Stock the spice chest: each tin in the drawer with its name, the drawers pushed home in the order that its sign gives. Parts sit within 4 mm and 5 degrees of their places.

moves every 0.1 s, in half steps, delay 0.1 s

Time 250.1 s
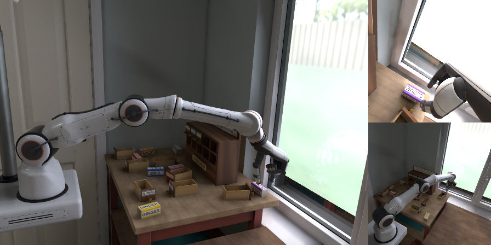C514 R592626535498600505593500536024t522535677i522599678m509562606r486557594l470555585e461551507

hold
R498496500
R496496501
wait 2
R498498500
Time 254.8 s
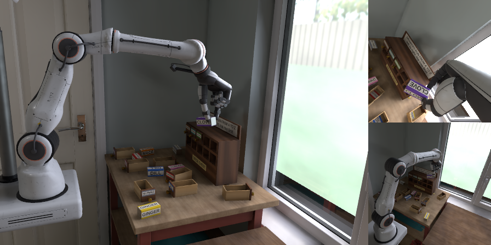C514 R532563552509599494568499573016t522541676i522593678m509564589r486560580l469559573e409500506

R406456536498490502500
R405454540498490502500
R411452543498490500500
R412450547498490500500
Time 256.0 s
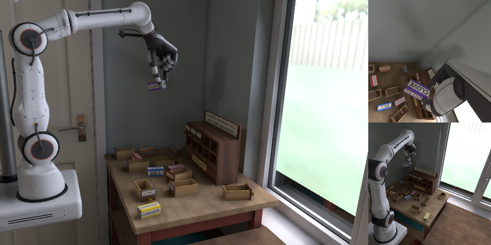C514 R479531587516598492547500588016t522541676i522593678m509564589r486560580l469559573e378494500

R431512567499478496500
R443550554499476496500
R462582535501476496500
R479602517501478496500
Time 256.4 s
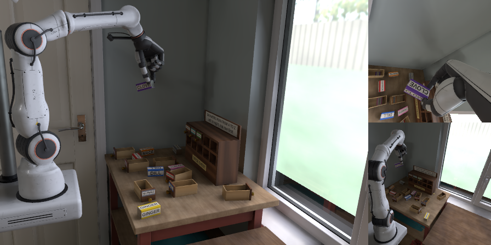C514 R465539601523597493529500596016t522541676i522593678m509564589r486560580l469559573e376495498

R493608503501482496500
R498608498503484496500
R499604496503486496500
R499588494503490496500
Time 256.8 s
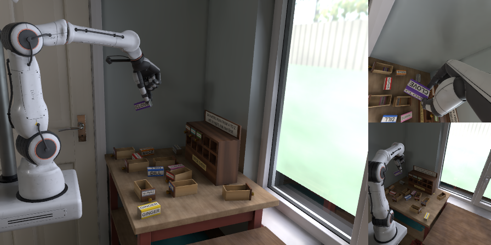C514 R463559602526596495518500598016t522541676i522593678m509564589r486560580l469559573e375495496

R501564494500492498500
R501538494
R501516496502498500500
hold
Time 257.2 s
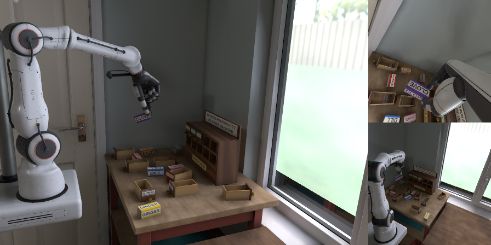C514 R463572602528596496513500599016t522541676i522593678m509564589r486560580l469559573e375495497

hold
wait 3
R503500496
hold
hold
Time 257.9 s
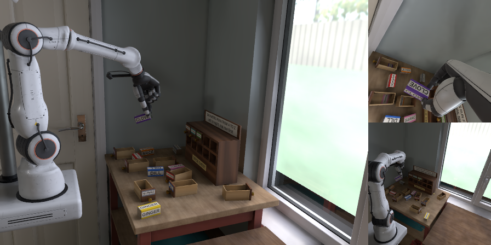C514 R464572602527596497513499599016t522541676i522593678m509564589r486560580l469559573e375495497

hold
B498504500
B493514500
Rt502514497r499501499 B485528500
B479539500
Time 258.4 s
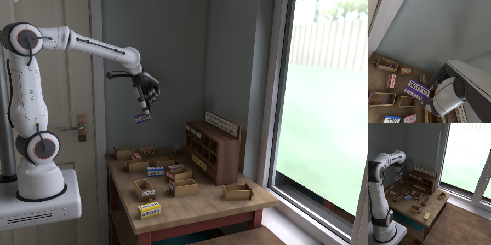C514 R462572603527596497513499599016t522541676i522593678m509564589r486560580l469559573e373495498

B476545500
B476546500
B478541500
B484531500
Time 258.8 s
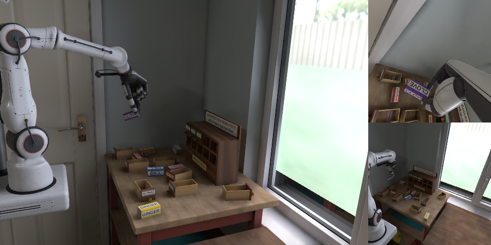C514 R445572617527596497513499599016t522541676i522593678m509564589r485561579l469559573e356495512

R503498494500500500500 B491518500
hold
hold
hold
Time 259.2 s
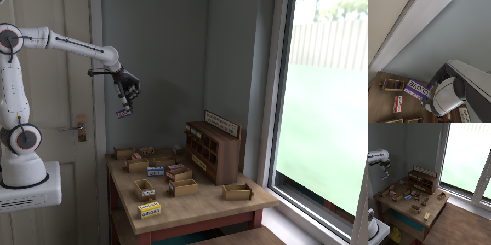C514 R437572623528596496513500599016t522541677i522593678m509564589r485561579l469559573e348495518

hold
hold
hold
hold
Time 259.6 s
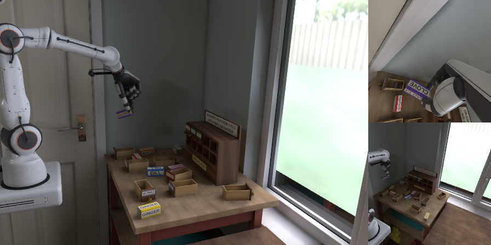C514 R438572623528596497513500599016t522541677i522593678m509564589r485561579l469559573e349495518

hold
R500504498e500506500
R500516498e500518500
R500530498e500532500
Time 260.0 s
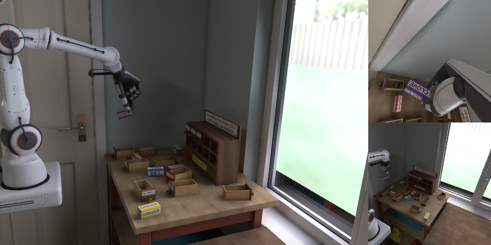C514 R438573623528596497513499599016t522541677i522593678m509564589r485561579l469559573e349495518

R498542498e500540500
R498550498e500542500
R500548498e500542500
R500546498e500542500
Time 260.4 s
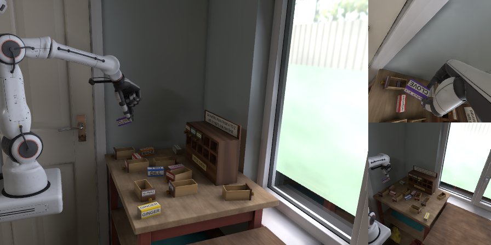C514 R438583623528596497513500599016t522541677i522593678m509564589r485561579l469559573e349503518

R499540496e500542500
R499538496e500540500
R500536498e500540500
R500538498e500540500
